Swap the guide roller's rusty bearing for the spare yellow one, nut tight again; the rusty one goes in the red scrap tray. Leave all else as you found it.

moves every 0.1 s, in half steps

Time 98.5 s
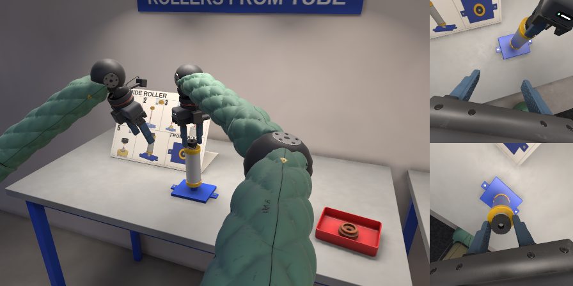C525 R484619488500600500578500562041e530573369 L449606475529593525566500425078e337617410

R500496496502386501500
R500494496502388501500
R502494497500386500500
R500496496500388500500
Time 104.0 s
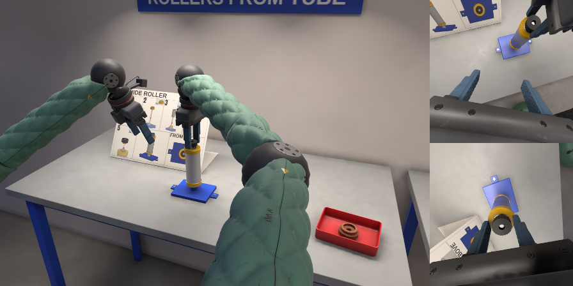C525 R484619488500600500464500407041e530577369 L449606475529593525566500425078e337617410

R500496496500388500500
R498496496500386500500
R499496497500388500500
R500496496502386501500
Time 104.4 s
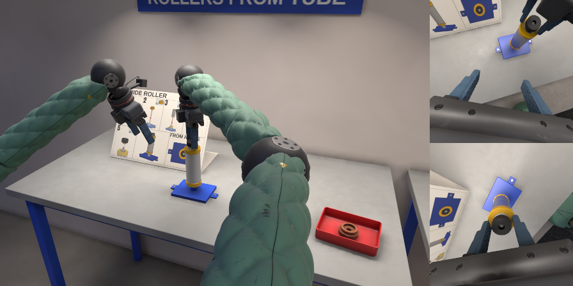C525 R484619489500600500546500411041e530575369 L449606475529593525566500425078e337617410

R502496494502388501500
R502496494502388501500
R500496496501388498500
R500496496501388498500
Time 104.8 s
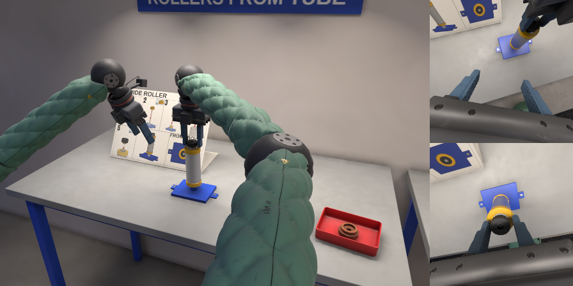C525 R484619488500600500597500474041e531573369 L449606475529593525566500425078e337617410

R498496496500386500500
R500496496502388501500e466508509
R500496496502388501500 Le511504502
R502498494500388500500
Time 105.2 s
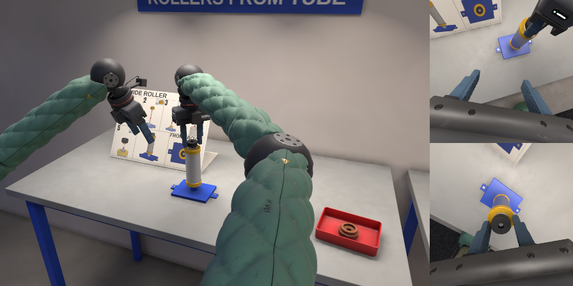C525 R484619488500600500584500555041e531573369 L449606475529593525566500425078e336617409

R500498496500388500500
R501492498500388500500
R500496496500388500500
R500496496502388501500
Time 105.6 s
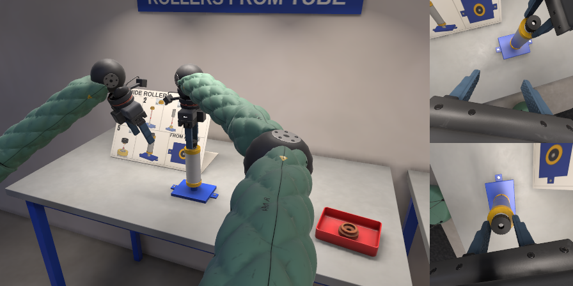C525 R484619489500600500517500599041e530572369 L449606475529593525566500425078e337617410

R500496496502390501500
R500496496500386500500
R500496496500386500500
R500496496500388500500
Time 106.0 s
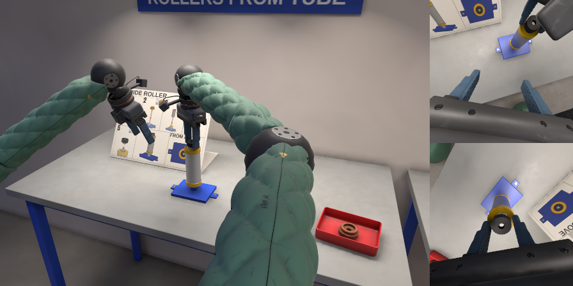C525 R484619489500600500437500578041e531570369 L449606475529593525566500425078e337617410

R500496496502390501500
R500496496502388501500
R503496495500386500500
R503496495501396498500
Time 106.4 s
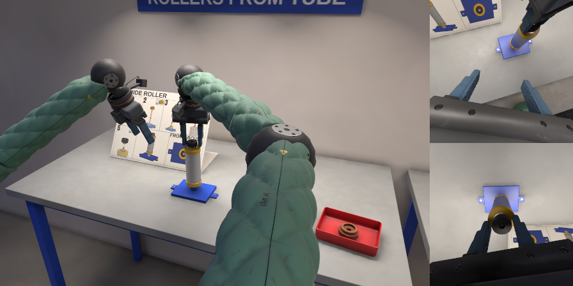C525 R484619489500600500400500506041e531569369 L449606475529593525566500425078e337617410

R500498496500436500500
R500498496500476500500
hold
hold
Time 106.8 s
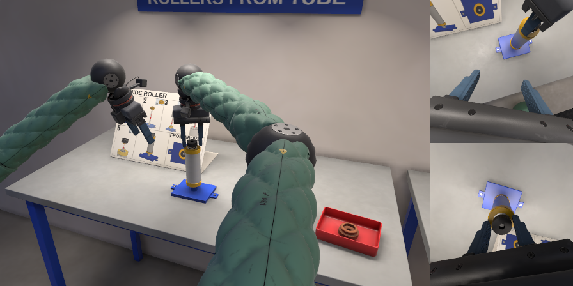C525 R484619489500600500401500486041e531569369 L449606475529593525566500425078e337617410

R500496496500514500486
R500496496500530500500
R500496496500562500500
R503496495500594500500
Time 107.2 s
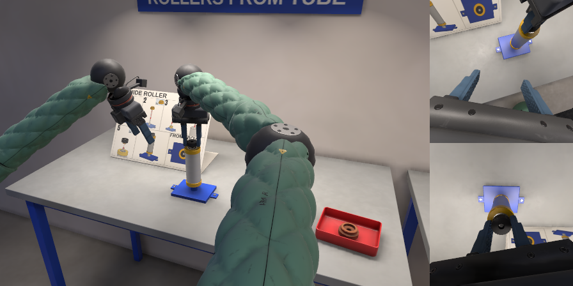C525 R484619489500600500402500521033e531569369 L448606475529593525566500425078e337617410

R503496495500610500500
R503496495500612500500e464516508
R502496497500614500500
R502496497500610500500
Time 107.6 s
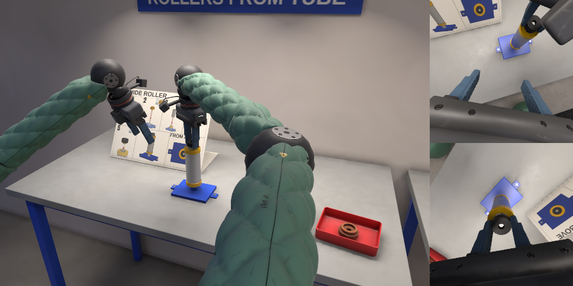C525 R484619489500600500450500586033e531570369 L449606475529593525566500425078e337617410

R500496496500612500500
R502496497500612500500
R503496495500612500500
R503496495500610500500
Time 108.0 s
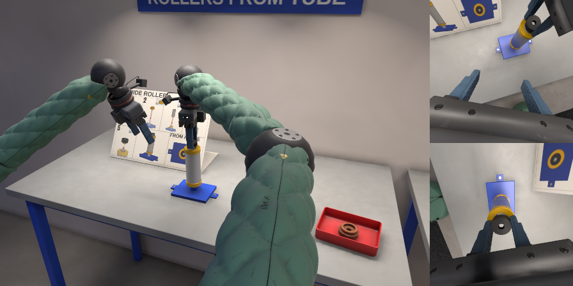C525 R484619489500600500529500596033e531571369 L449606475529593525566500425078e337617410

R503496495499612502500
R502496497499614502500
R502496497500612500500
R502496497500614500500e461512508
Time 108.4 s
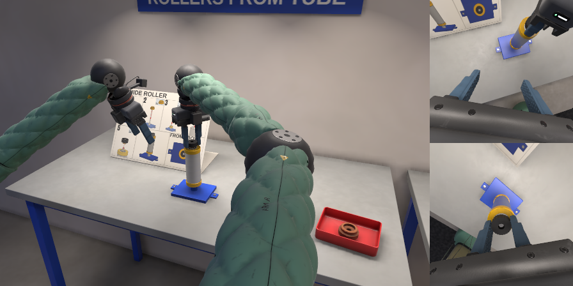C525 R484619489500600500590500543033e531572369 L449606475529593525566500425078e337617410

R503496495500614500500
R503496495500614500500
R503496495499614502500
R502496497499612502500
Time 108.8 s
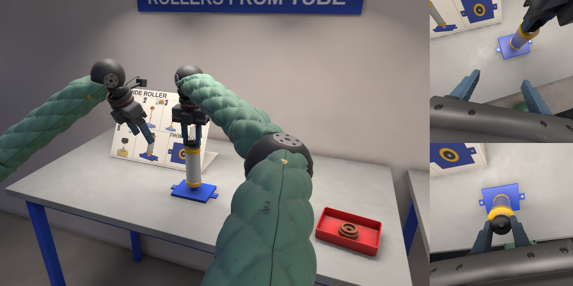C525 R484619489500600500592500461033e531573369 L449606475529593525566500425078e337617410

R502496497500612500500
R502496497500612500500e459516509
R503496495500614500500
R503496495500612500500
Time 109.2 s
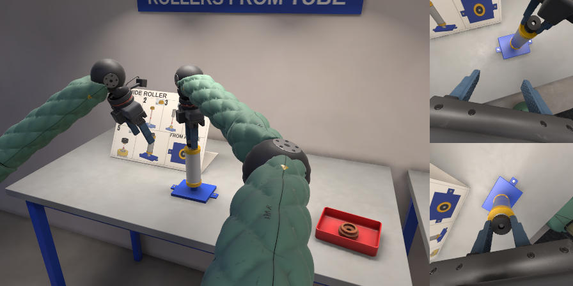C525 R484619489500600500533500406033e530576369 L449606475529593525566500425078e337617410

R503496495500614500500
R502496497500612500500
R502496497499612502500
R503496495499604502500
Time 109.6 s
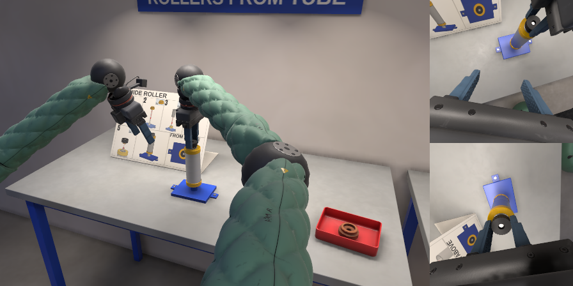C525 R484619489499600500453500412033e530577369 L449606475529593525566500425078e337617410

R503496495500566500500
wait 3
R502496494500500500500
hold
hold
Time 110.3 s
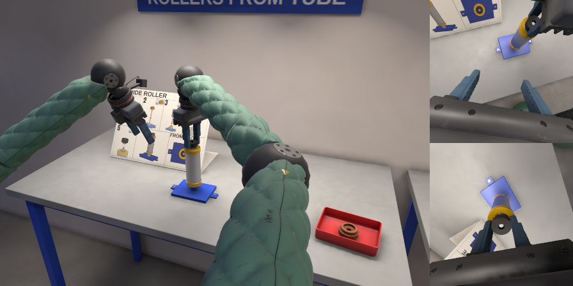C525 R484619489500600501436500423033e530578369 L449606475529593525566500425078e337617410

hold
R502496494500488500510
R503496495500472500508
R503496495500440500500
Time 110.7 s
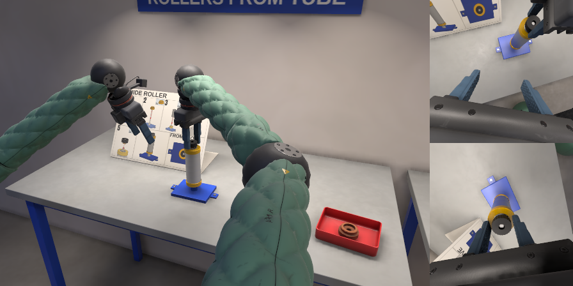C525 R484619488500600501448500415043e530578369 L449606475529593525566500425078e337617410

R500496496500408500500
R498496496500396500500
R498496496500396500500
R500496496500396500500
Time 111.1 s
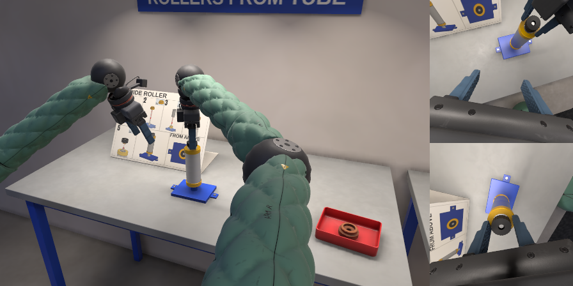C525 R484619488499600500521500402041e530576369 L449606475529593525566500425078e337617410

R500496496501394498500
R500496496503394499500
R500494496502396501500
R502496497500394500500
